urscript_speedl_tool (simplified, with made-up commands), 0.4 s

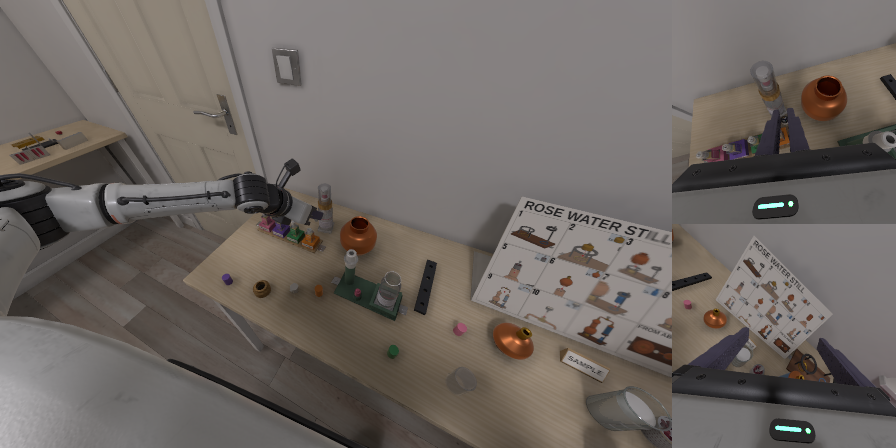R 573 284 -2, 27 55 79, 91 -41 -2, 128. L -59 452 483, 39 73 56, 82 -1 -57, 14. Base. Head 20 46. Camera 1341, 0 72 70, 100 0 0

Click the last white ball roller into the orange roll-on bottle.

right: speedl(in_tool([0.000, 0.000, 0.000, 0.00, 0.00, 0.00]), a=5)
right: rq_move(0)
left: speedl(in_tool([-0.051, -0.052, 0.024, 0.04, 0.00, -0.04]), a=5)
left: rq_move(255)
set_base([0.000, 0.000, 0.000])
set_head([0.00, 0.00])
